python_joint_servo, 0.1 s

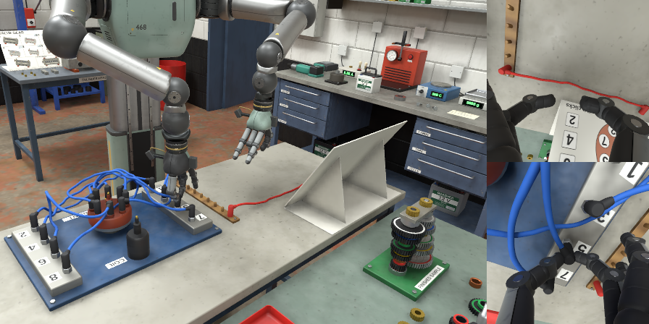R joints 80 23 -111 86 -64 -5 22, 516 -113 88, -2 3 -100, -65 76 4, 9, tips 0 -13 143, 23 78 145, 0 14 146, -23 78 145. L joints 89 36 -110 102 -69 -5 87, 498 184 161, 0 -1 -100, -37 93 -1, 30, tips 0 25 129, 23 -103 129, 0 -23 131, -23 -101 131. Torso joints 922. Base. Camera 1455 -568 672, -74 53 -41, 56 82 6
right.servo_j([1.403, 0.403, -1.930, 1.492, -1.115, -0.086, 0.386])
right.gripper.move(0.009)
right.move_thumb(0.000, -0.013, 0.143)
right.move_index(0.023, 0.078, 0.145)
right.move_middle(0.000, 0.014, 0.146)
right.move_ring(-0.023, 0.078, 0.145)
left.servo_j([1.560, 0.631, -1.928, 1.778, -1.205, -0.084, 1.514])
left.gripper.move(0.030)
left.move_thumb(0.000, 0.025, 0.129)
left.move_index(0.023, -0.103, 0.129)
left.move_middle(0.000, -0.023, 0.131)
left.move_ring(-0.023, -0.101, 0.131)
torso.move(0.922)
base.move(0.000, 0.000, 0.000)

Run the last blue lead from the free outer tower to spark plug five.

right.servo_j([1.377, 0.387, -1.943, 1.451, -1.094, -0.088, 0.362])
right.gripper.move(0.000)
right.move_thumb(0.000, 0.009, 0.132)
right.move_index(0.023, 0.077, 0.145)
right.move_middle(0.000, -0.023, 0.124)
left.servo_j([1.558, 0.625, -1.929, 1.763, -1.205, -0.077, 1.506])
left.move_thumb(0.000, 0.024, 0.129)
left.move_ring(-0.023, -0.103, 0.129)
torso.move(0.921)
